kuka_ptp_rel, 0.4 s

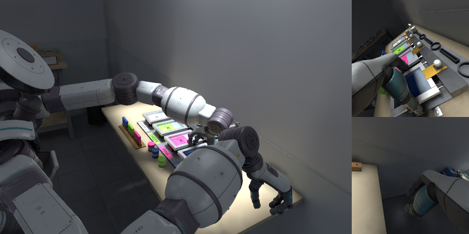R joints 142 79 -97 100 62 -84 64, 724 -615 1035, 0 0 -100, 72 -70 0, 26, tips 21 35 153, 34 81 154, 9 81 154. L joints 133 -14 -107 49 91 -115 145, 804 -183 937, -4 1 -100, -2 -100 -1, 119, tips 22 11 152, 29 -130 153, 5 -129 155. Torso joints 337. Base. Camera 189 -933 1616, 47 75 -46, 86 -51 4

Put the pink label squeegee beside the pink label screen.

R: PTP_REL {A1 1.05, A2 -0.09, A3 -0.97, A4 -0.09, A5 0.19, A6 0.04, A7 -0.01}
R: GRIP(26.1)
L: PTP_REL {A1 1.72, A2 -0.25, A3 -1.12, A4 -0.29, A5 1.97, A6 0.07, A7 -0.58}
L: SET_thumb({thumb_x 0.0, thumb_y 1.5, thumb_z -0.5})
L: SET_index({index_x 0.0, index_y 0.0, index_z 0.4})
L: SET_middle({middle_x 0.0, middle_y -1.0, middle_z -0.1})
SET_torso({t1 -1.8})
